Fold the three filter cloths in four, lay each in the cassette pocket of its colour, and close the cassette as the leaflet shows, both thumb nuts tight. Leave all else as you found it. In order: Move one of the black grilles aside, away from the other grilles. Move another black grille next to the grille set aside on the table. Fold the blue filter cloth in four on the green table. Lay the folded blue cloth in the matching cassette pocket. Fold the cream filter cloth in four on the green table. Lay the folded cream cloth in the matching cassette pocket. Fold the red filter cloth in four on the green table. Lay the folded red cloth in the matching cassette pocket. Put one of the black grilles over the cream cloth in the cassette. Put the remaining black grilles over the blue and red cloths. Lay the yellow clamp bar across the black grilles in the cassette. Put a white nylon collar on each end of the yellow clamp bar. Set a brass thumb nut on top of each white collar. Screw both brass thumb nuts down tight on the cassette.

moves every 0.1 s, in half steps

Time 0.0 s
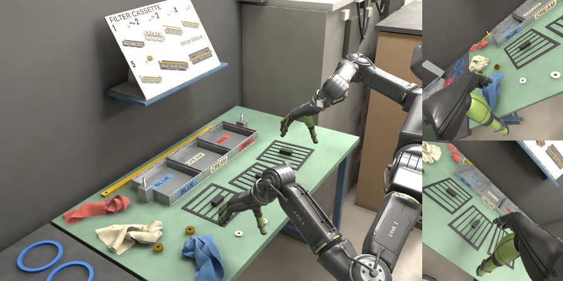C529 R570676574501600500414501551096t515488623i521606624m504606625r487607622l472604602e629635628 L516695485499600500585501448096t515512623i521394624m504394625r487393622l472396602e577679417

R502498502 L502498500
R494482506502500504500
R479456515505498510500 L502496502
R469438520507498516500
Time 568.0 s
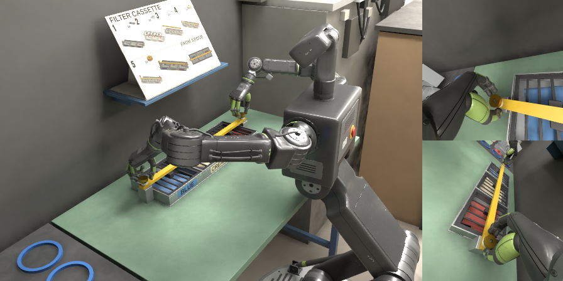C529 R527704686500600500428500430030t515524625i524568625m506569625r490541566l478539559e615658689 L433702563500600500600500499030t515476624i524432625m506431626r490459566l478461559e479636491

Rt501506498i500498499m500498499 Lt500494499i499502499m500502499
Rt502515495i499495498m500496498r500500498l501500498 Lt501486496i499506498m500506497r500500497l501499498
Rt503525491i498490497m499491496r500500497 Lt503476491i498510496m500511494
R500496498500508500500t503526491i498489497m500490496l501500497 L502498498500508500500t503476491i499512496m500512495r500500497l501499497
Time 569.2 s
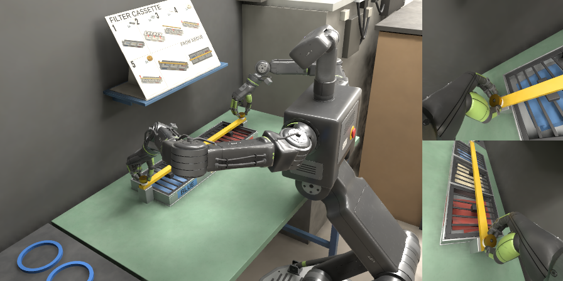C529 R527704686500600500405500469023t514528624i523565625m506566624r490540558l479540553e624656688 L433702563500600499589500454023t516472624i524435625m506433625r490459557l479459552e482638482

R500496498500536502500t504523492i499490497m500491496 L500498498500536500500t499485495r499499499
R500496498500536502500t503522493m500492496r499501499l500501499 L502498498500536500500t499484495r499499499e505500490
R500496498500534500500t503520494m500492497 L502498498500534500500t500483495i499507498m500508497
R500496498500534500500i499491497m500492497l500501499 L500498498502534500500t500482495m500509497r500499499
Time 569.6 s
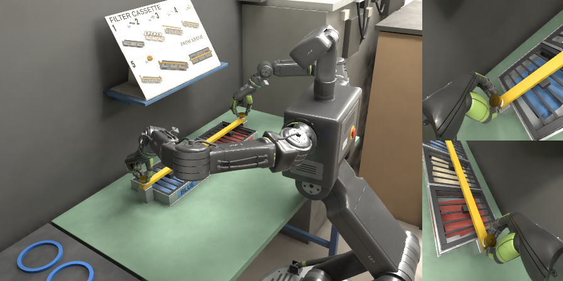C529 R527704686500600500400500495023t515528624i524566625m506566624r490542557l478541551e627655687 L433702563499600499574500433023t516472624i524435625m506433625r490458556l478458551e483639479

R500496498500536500500r500501499 L500498498502534500500
R500496498500536500500t503520494 L500498498500534500500t500480494i498508498
R500496498500534500500 L500498500500536500500t499482495i498507498
R500496498500534500500t503522493i498490497 L500498498500536500500t500479493i498509498m500510496
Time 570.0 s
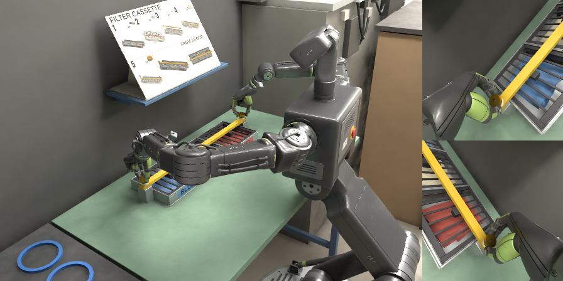C529 R527704686500600500402500521023t514527624i524566625m506566624r490542556l478541551e627655687 L433702563499600500554500416023t516473624i524435625m506434625r490457556l478458551e483641478

R500496498500536500500 L502498498500534500500t500476492i499510497m500511496
R502496500500536500500t504523492m499491496 L502500498500534500500t500473490i498511496m500512495
R502496500500534500500 L500500498500536500500t500474491i498511497
R500496500500534500500i498489497 L500498500500536498500t500477492i498509497m500511496
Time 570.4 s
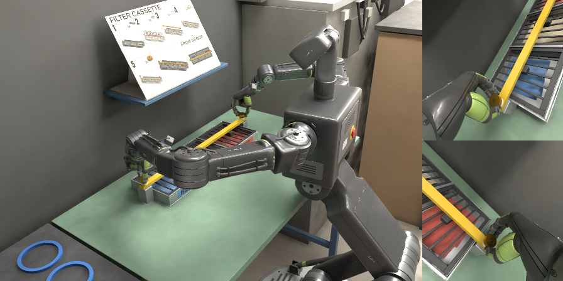C529 R527704686499600500411500546023t515528624i524566625m505566624r490542556l478541551e625656688 L433702563499600500531500405023t516472624i524435625m506434625r490457556l478458551e482644479

R500496498500534500500t503524492m500490496 L502498500500536498500t500475491i498511497m500512495e491506517
R500496498500536500500i498488496 L502500500500534500500i499510497m500511496
R500496500500536500500 L500500500500534500500t500477492
R502496500500534500500 L502498500500536500500t499480494i499508498m500509497
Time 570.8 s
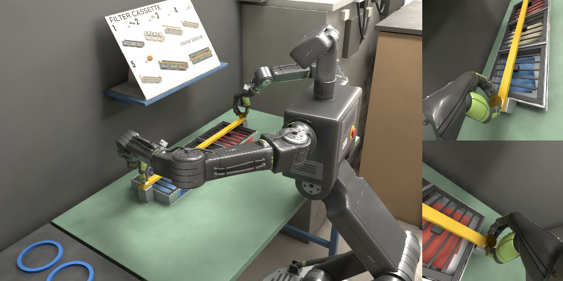C529 R527704686499600500426500567023t515528624i523566625m505566624r490542556l478541551e621656688 L433702563500600500505500400023t516472624i524435625m506434625r490457556l478458551e480646483

R502496498500534500500i499488497 L502498500500536500500t499478493m500510497
R502496498500534500500 L502500500500536500500t499479493
R502496498500534500500t503523493m500491497 L502500500500534500500t499480494m500509497
R500496500500536498500e460498503 L502500500498534500500t499481494i498507498
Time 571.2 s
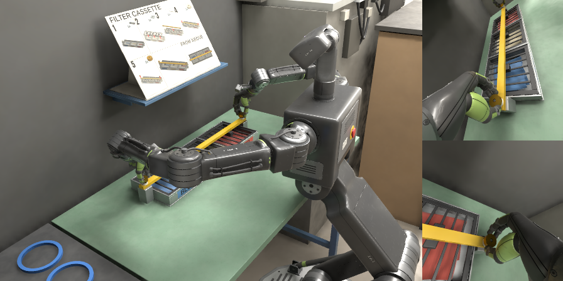C529 R527704686499600500446500584023t515528624i524566625m506566624r490542556l478541551e615657689 L433702563500600501479501402023t516472624i524435625m506434625r490457556l478458551e478649488

R500496500500536498500t503520494i498489497 L502500500498536500500
R502496500500534500500t503519494i498490497m500492497 L502500500498536500500t499482495m500508497
R502496498500534500500t503518494i498491497m500493497 L502500500500536500500e489498541
R502496498500526500500t503517495 L502500500500528500500t499480494i499508498m500509497
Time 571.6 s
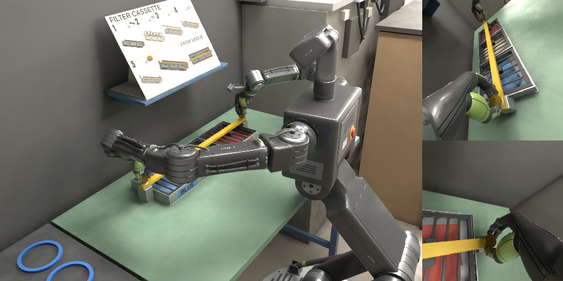C529 R527704686499600500470500595023t515528624i524566625m506566625r490542556l478541551e607657689 L433702563500600501454501411023t516473624i524435625m506434625r490457556l478458551e475649496

R502496500500512500500
Rt503519494i498489497m500491497
Rt503521493
Rt503522493i498488497m500490497
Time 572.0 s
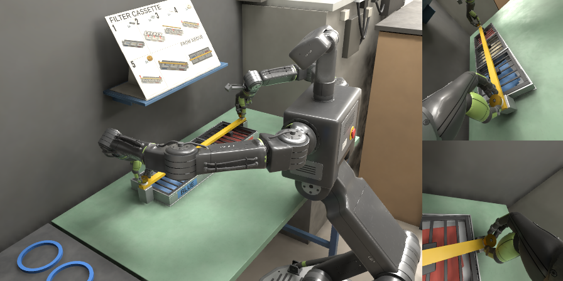C529 R527704686499600500475500597023t515528624i523566625m506566625r490542556l478541551e606657689 L432702563500600502449501414023t516473624i524435625m506434625r490457556l478458551e475649497

Ri499488496 Lt498481494i498507498
Rt502521493m500491496
Rt502520493
Rt502519494i498489497m500492497
R502494500
Rt502521494m500492497 L502498502498500500500
hold
Rt501515496i499492498m500494498 Lt498485495i499506498m500507497
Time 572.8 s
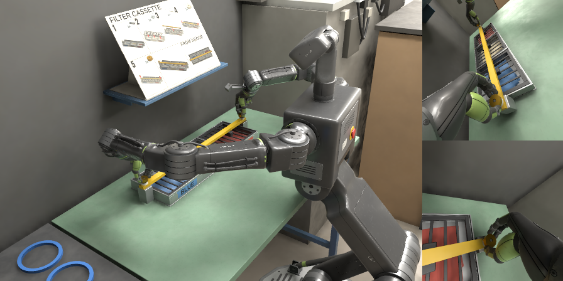C529 R527704686499600500475500597023t515528624i524566625m506566625r490542556l478541551e606657689 L433702563500600501449501414024t516473624i524435625m506434625r490457556l478458551e475649498

Rt500505498i500497499m500498499 Lt499495499i500502499m500502499
Rt500499500i500501500m500501500 Lt500501500i500499500m500499500
R502496500t500497500i500503500m500503500 Lt500503500i500497500m500497500
Rt500496500i500505500m500505500 Lt500504500i500495500m500495500
Rt500489500i500510500m500511500r500500503l500500503 Lt499510500i500489500m500490500r500502504l501502502
